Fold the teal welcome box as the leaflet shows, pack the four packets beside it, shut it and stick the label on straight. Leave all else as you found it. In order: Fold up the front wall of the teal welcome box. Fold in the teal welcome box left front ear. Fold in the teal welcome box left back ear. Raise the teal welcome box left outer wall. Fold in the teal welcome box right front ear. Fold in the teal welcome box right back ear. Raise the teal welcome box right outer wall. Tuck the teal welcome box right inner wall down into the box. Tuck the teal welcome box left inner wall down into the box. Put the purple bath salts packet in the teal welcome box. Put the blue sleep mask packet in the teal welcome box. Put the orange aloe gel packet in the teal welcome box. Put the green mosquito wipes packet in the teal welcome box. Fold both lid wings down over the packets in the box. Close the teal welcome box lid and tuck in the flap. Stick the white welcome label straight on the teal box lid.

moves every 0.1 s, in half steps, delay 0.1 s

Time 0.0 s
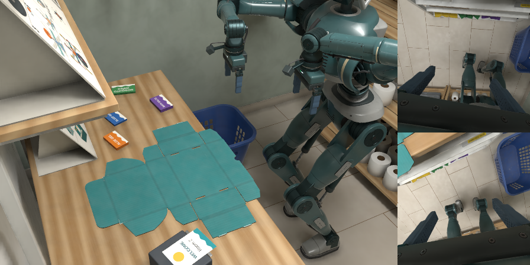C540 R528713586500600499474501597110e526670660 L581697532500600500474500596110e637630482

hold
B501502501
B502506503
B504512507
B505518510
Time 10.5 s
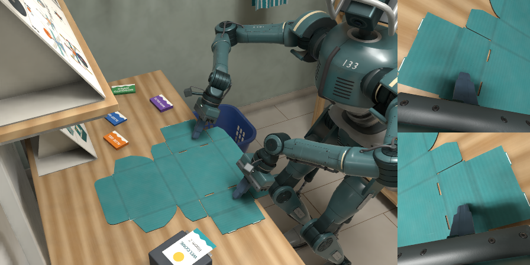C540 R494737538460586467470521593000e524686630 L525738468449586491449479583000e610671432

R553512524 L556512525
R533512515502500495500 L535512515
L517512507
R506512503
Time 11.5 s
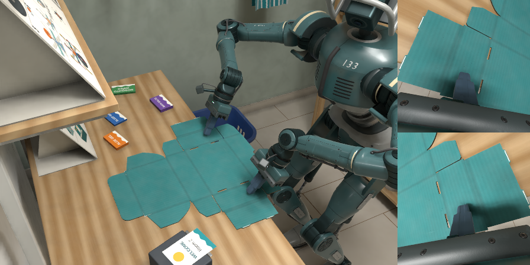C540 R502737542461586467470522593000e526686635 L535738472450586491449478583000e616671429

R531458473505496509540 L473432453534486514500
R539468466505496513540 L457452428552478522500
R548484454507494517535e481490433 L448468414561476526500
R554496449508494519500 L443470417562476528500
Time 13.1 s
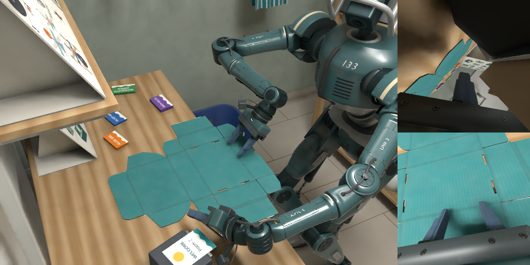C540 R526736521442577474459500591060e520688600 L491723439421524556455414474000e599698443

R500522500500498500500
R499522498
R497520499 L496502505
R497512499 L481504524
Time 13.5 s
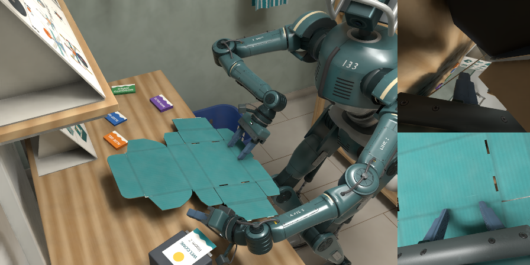C540 R526741521442577473458500591060e521690600 L490723439421524556456414474000e599698443

L465506545
L456510557
L456508555
L456508555
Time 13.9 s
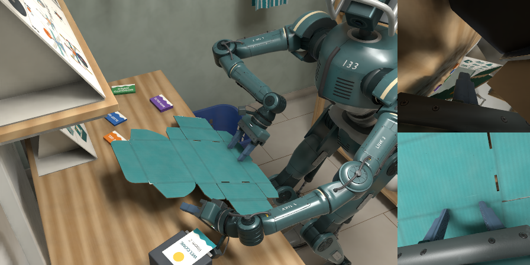C540 R526742521442577473458500591060e521690600 L485724446420524555456414474000e595698446

L462504547
R500496500 L480502526
R500492500 L495502507
R502488499
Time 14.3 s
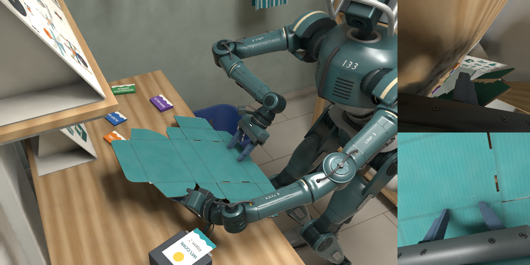C540 R526742521442577473458500591060e521690600 L477725456421524556455414474000e588698454

R503484501
R501478502
R494470497499500503500
R471464484494500514500
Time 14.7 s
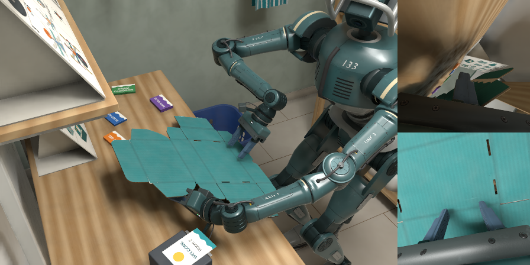C540 R526738521442577473458500591060e520688600 L477725456421524556455414474000e588698454

R447468472487500527500
R433488463484500533500
R434506465484500533500
R462520479491500521500
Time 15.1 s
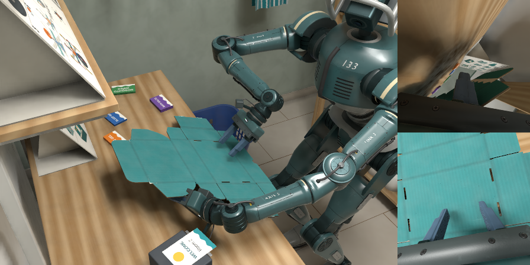C540 R516732515429563468458500591060e520686599 L477725456421524556455414474000e588698454

R489526492e503510492
R499530498e502500490
R500536500e502500490
R503534501e502506495 L497500499
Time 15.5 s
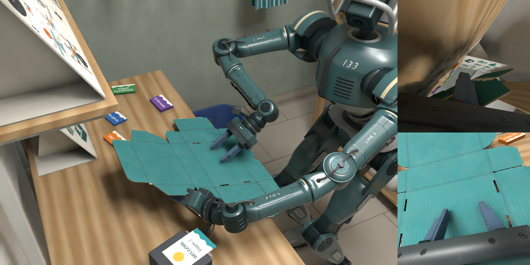C540 R510735513423553465459500591060e521687597 L477725456421524556455414474000e588698454

R500530504503500496500e501504497
Re500504500
R502526504
L502492504500504500500
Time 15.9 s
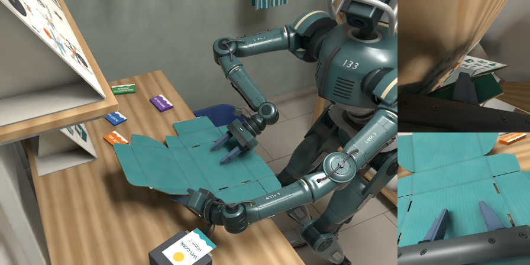C540 R511736512422551464458500591060e521686596 L477725456421524556456414474000e588698454

L520460517501518497500
L540430529502530495500
L555424536501532493500e529458453
L564438541499528489500e545466447
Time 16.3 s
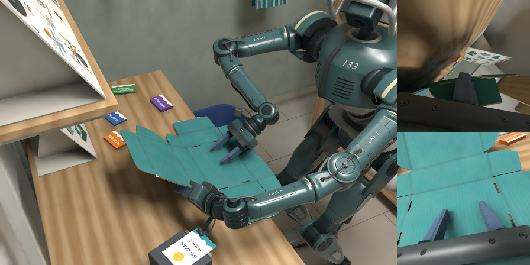C540 R511736512422551464458500591060e521687596 L482717459429525565451415479000e590694450

L575452544496524488500e559472444
L582464545493518488500
L587478545492512489500
L589494544492506489500
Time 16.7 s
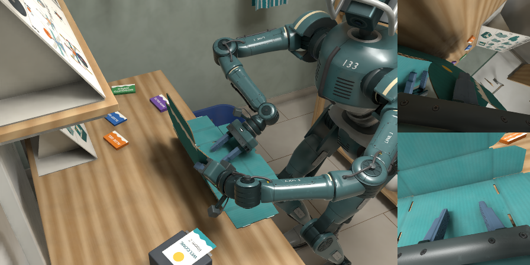C540 R510736512422552464458500591060e521687596 L498705468443532576442419491000e602687437

L589510544491500491500
L583522542489496492500
L577532539491496491500
L569538536492496493500e554484483
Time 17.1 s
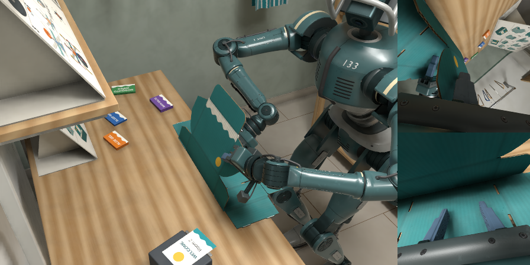C540 R511736512422552464458500591060e521687596 L517706477445542572436423497000e620684428

L554540530494496492500
L539536522495498494500
L521522514
L496502502502502499500
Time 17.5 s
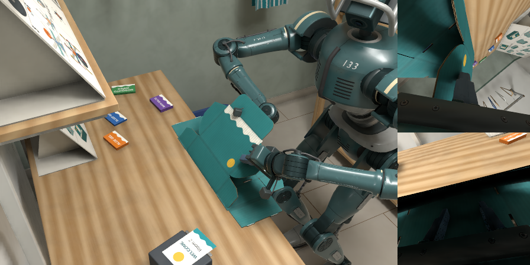C540 R511736512422552464458500591060e521687596 L529714483445549567433426499000e630682425

L455470483506506503500
L413448464511510508500
L390454454515510510500
L383472453515506510500
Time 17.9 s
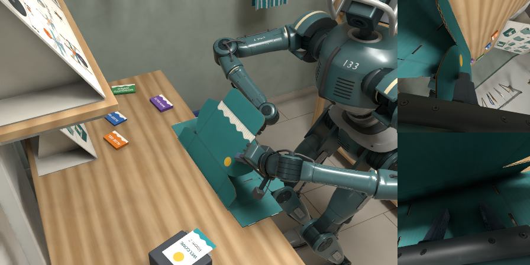C540 R511736512422552464458500591060e521687596 L522708479446544572435424498000e624683427

L385494454513500511500
L392510453512494514500e405520557
L410524457508490511500
L429532465507488510500
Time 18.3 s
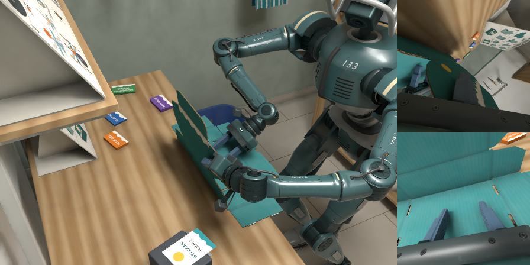C540 R510736512422552464459500591060e521687596 L498705468444532576442419491000e602688438

L439534469505488509500
L448532473504490507500
L469520485502494504500
L488508495501496502500
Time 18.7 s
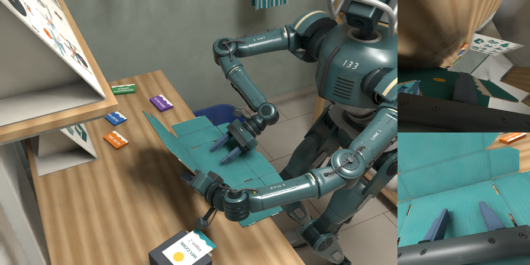C540 R511736512422552464459500591060e521687596 L485711462436525573448416483000e588691450

hold
hold
hold
hold
L496504497
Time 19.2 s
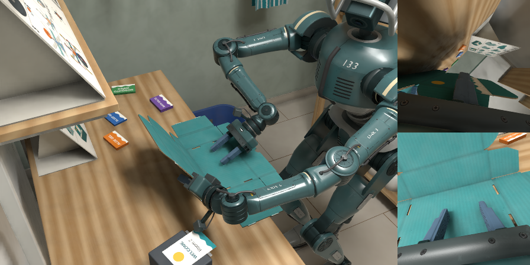C540 R511736512422552464458500591060e521687596 L484712461435524572449416482000e587691451

hold
hold
R499514503508500485519 L531492464
R497506504512500476500 L564480428
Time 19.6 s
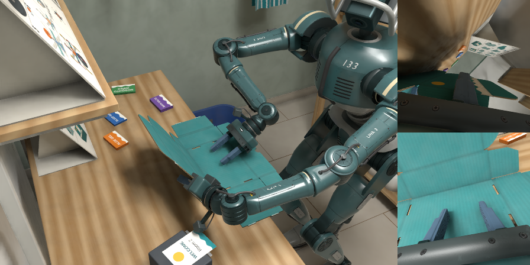C540 R511736512422552464458500591060e521687596 L484712461435524572449416482000e587691452

R498498501514500475500 L580480420496500497500
R497490499513498477500 L582482441489502497500
R497488499510500477500 L581492473478502493500
R497496499511500474500 L579504504468504490500e594470446
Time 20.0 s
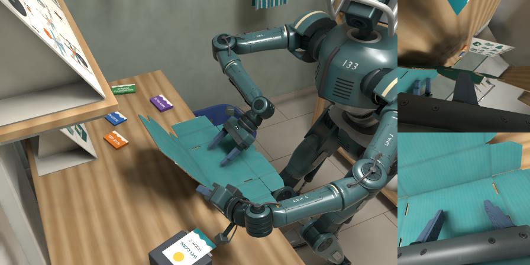C540 R510735512432567469458499591079e520682597 L499708446435528571448416486000e603690437

R497500499514498470500 L584510522459504487500e593458453
R497502499516498467500 L592514533451504485500e593452462
R499502498516500467500 L598516541449506484500e585452473
R499502498516500467500e500494491 L599518547446508483500e572450482
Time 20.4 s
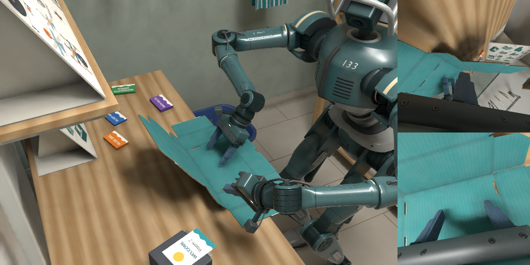C540 R509735512450583476457500590079e520679597 L518709450441554559440421512000e624682427

R497504499517498464500 L596520553446508483500
R497502499516498467500 L588524560451510485500
R499502498515500469500 L579528569459512486500
R500504500513500473500 L569534579464512487500
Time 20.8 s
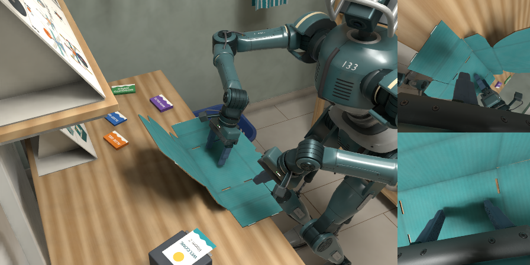C540 R509735512474596487456500590079e520678593 L539714462451580536433440543000e638673424

R500506500509500479500 L562538587469514489500
R500508500507500487500 L555540591472516490500
R500510500503500494500 L553542592474516489500
R498510501503500496500 L553544592474514489500e412488521
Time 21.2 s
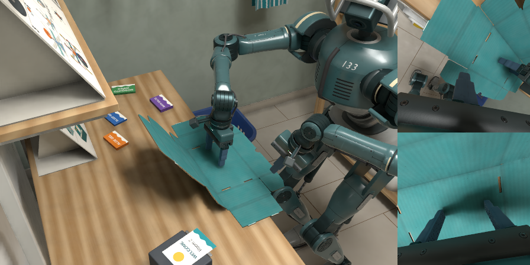C540 R509736512490599495456500590079e521679589 L553722481461590518434459563000e632671425

R498510501503500496500 L542548584478510496500e407494529
R500512500 L512564566486504512500
R500514500 L483580550495498525500
R500516500 L462592536501494531500
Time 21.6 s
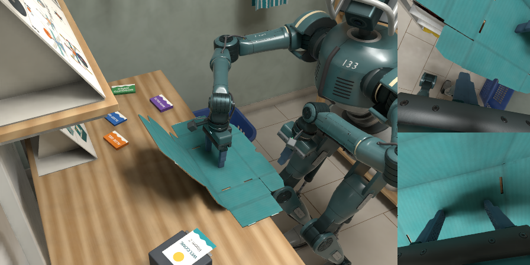C540 R509738512492600496456500590079e521680588 L561734499463593505439471574000e614672430

R500520500 L456584523502492530500
L473548509502496517500
L491514500
hold
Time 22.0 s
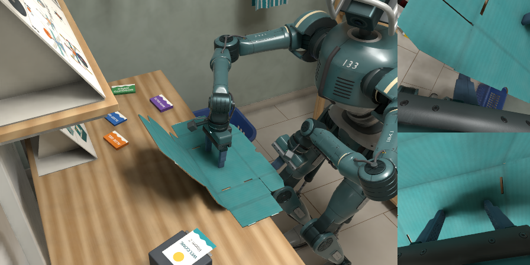C540 R509738512492600496456501590079e521680588 L554750505446584503442460571000e607686434

hold
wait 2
L496500497
hold
L496500497
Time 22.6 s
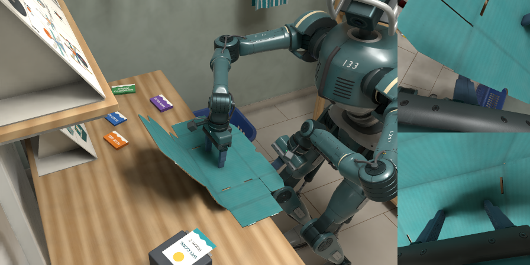C540 R509738512492600496456501590079e521680588 L554750505446584503442460571000e607686434

hold
hold
L496472497501502497500
L493442495500506496500
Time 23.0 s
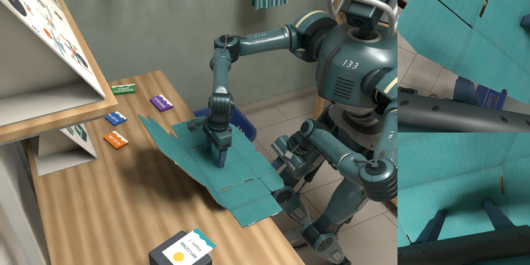C540 R509738512492600496456501590079e521680588 L553750504446584503442460571000e607686434

L486434491500510496500
L478436489501512493500
Re501508497 L465440485501512493500e507444496
L455446479501512493500
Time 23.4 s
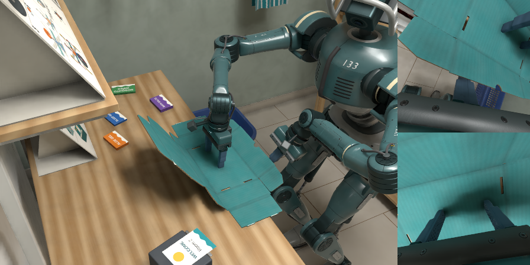C540 R509738511492600496456501590079e521680588 L551737503450586507445462575000e609676432

R501520502 L446456474503510496500
L440468473507506501500
L437484470509504504500
L437500470510504506500
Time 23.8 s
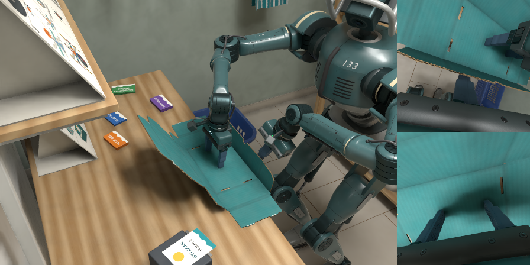C540 R509738511492600495457501590079e521680588 L541728498454588514450462577000e610669432

R502520504502498499500 L445518473509502504500
L458526479508500503500
L475516486
L493506495498500501500
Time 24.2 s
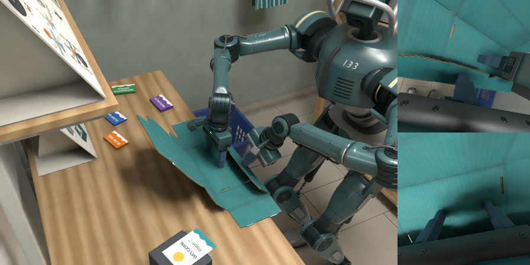C540 R508738511492600495457501590079e521680588 L530729493452585521452455575000e610673432

L524492508487496498500
L556480525478494493500
L579494538484496495500e492476506
L579512538e505492497
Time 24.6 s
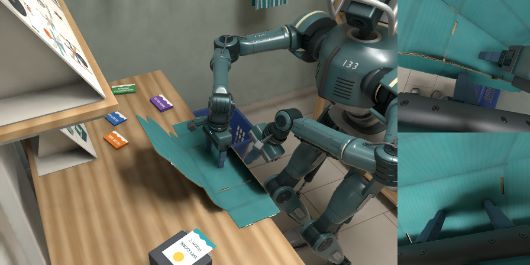C540 R508738511492600495457501590079e521680588 L536727496454588513450462578000e609670432

L550514521
L515506508
hold
hold
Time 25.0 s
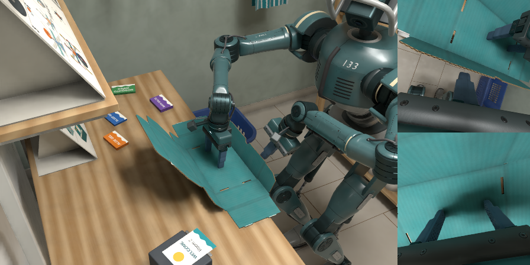C540 R508738511492600495457501590079e521680588 L547728501454588511449464578000e610669432

hold
hold
L498502501
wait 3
L514516459520492499500
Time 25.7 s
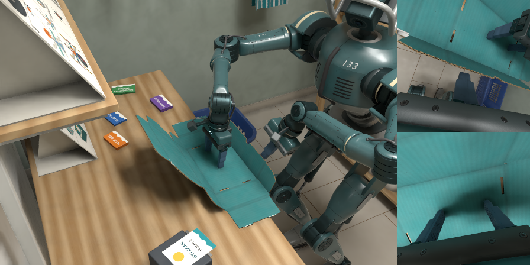C540 R508738511492600495457501590079e521680588 L547729501454588511449464578000e610669432

L530530419539484497500
L536536402546482498500
L526530407544482497500
L491508430535486493500
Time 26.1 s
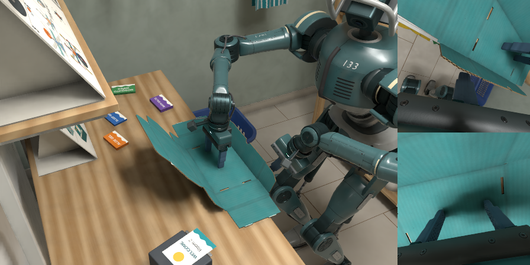C540 R508738511492600495456501590079e521680588 L552734487453584526442448563000e633675424

L454486459525492491500
L434476487525494487500
L432476504529492482500e431494507
L437482526528490481500
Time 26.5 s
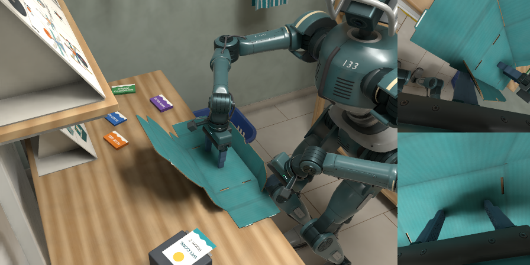C540 R508738511492600495456501590079e521680588 L545732476455579542434439544000e637677424

L447488546526490477500
L466498565527492474500
L484508569525492475500
L494508544515494485500
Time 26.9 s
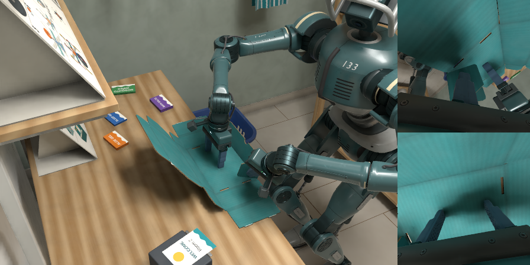C540 R508738511492600495456501590079e521680588 L534729486466575557421444527000e621678427

L498504510
L502496470
L507494440
L522498430
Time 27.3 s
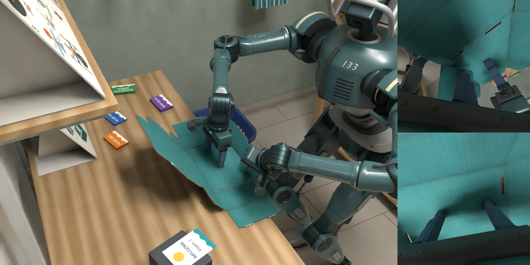C540 R508738511492600495456501590079e521680588 L534730489469573561417448521000e619679428

L529504431499498498500
L504498421493490495500e520484494
L468490409486482491500
L445490409489480492500
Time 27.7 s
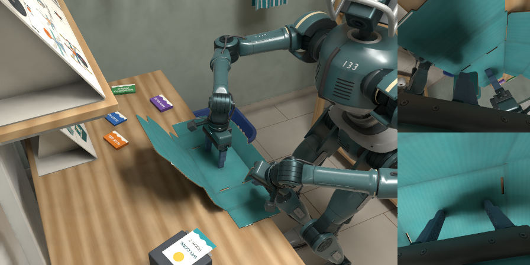C540 R508738511492600495456501590079e521680588 L538729472468575558416449519000e627678426

L437498418495480494500
L423508432501482497500
L412516445509484500500
L410520453513486502500
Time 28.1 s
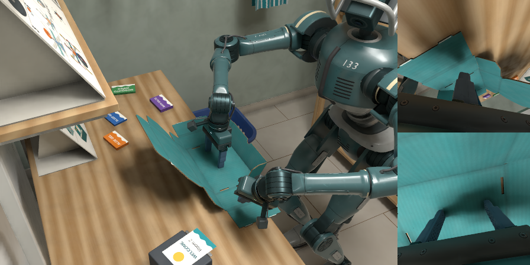C540 R508738511492600495456501590079e521680588 L524728454464579550412454508000e618677428

L412522461511488503500
L424528502506492503500
L441534542
L485514549500500500500
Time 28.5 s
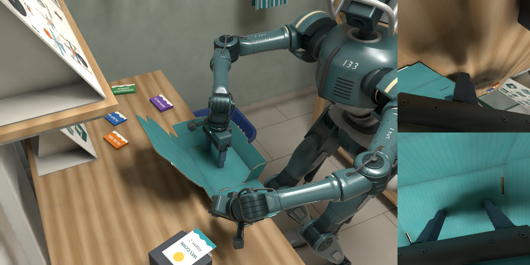C540 R508738511492600495456501590079e521680588 L506733448458574553412452497000e600683438

L528488537500504500500e533482472
L547476534498510501500
L547480546499514498500
L533482555499516498500
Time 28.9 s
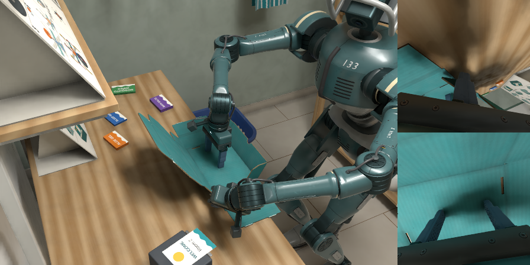C540 R508738511492600495456501590079e521680588 L509732457460574554412452500000e604681436

L518484560498518501500
L499490566497518504500
L483494563496516509500
L469504557496514514500
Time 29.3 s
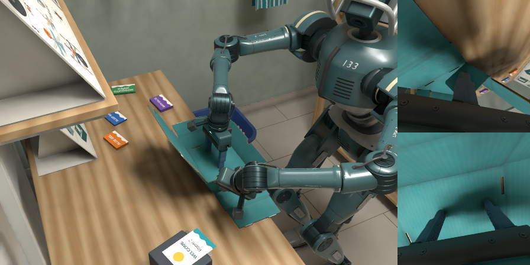C540 R508738511492600495456501590079e521680588 L513728469466574557414451512000e605679434

L460514548496514514500
L471512527497510508500
L490504507
L518496479
